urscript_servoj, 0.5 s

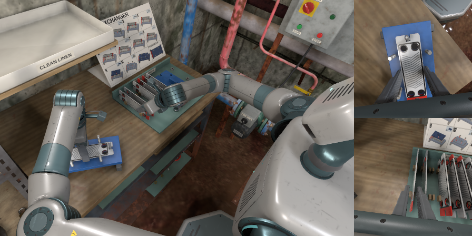R joints 56 41 -62 125 30 -100 -104, 645 -226 57, 63 -12 -76, -19 -98 0, 20. L joints 81 18 -78 78 -101 97 -78, 690 76 63, -1 0 -100, -70 72 1, 59. Torso joints 635. Base. Camera 231 381 848, 24 -61 -75, -87 -48 11
servoj([0.9697, 0.7183, -1.0874, 2.1811, 0.5158, -1.7420, -1.8232]) # right
rq_move(215) # right
servoj([1.4080, 0.3193, -1.3594, 1.3618, -1.7565, 1.6955, -1.3534]) # left
rq_move(138) # left
set_torso([0.635])
set_base([0.000, 0.000, 0.0000])

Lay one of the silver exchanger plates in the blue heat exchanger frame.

servoj([0.9695, 0.7189, -1.0867, 2.1812, 0.5166, -1.7412, -1.8233]) # right
servoj([1.4028, 0.3201, -1.3623, 1.3634, -1.7602, 1.6904, -1.3527]) # left
rq_move(149) # left
set_base([0.000, 0.000, -0.0002])
